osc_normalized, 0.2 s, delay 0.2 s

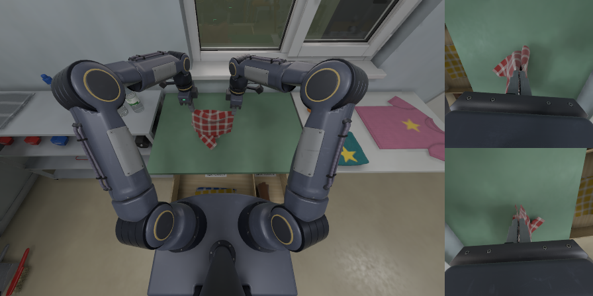R 544 -55 949, 0 5 -100, -100 9 0, 2. L 562 147 950, -1 -5 -100, 100 -8 0, 2. Base. Head 0 60. Camera 40 0 1480, 49 0 -87, 0 -100 0

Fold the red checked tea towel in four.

[-0.099, -0.037, 0.059, 0.000, -0.002, -0.134, 0.98, 0.019, -0.057, 0.059, 0.001, 0.002, -0.129, 1.00, 0.000, 0.000, 0.000, 0.000, 0.000]
